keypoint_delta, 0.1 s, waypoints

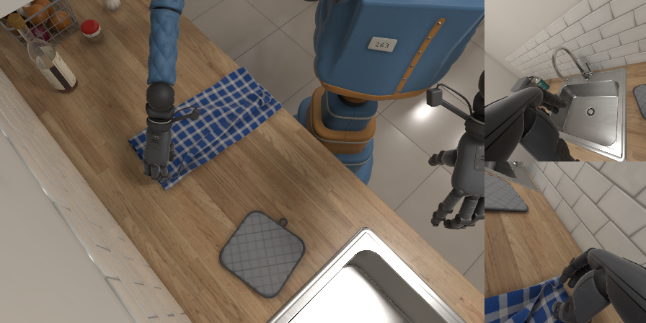R -214 935 373, 0 100 -2, -26 -2 -97, 33, tips 17 24 123, 26 72 125, 6 75 124, -15 75 121. L 366 625 198, 0 100 -1, 7 1 100, 96, tips 17 13 122, 29 -105 124, 6 -107 125, -18 -107 121. Camera 990, 0 92 38, 100 0 0

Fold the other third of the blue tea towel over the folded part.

R502503495510500492491501509t499499500i500498500m500499500r500496500 L500500501501500499500499499t500500501i500498500m500500500r500501500
